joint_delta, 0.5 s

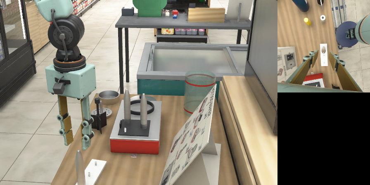R joints 87 24 137 0 19 -67, 58 -499 205, 0 0 -100, 35 94 0, 52. Torso joints 151. Camera -834 -767 774, 91 8 -41, 8 -100 -1

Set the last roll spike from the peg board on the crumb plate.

R495566516473417527500
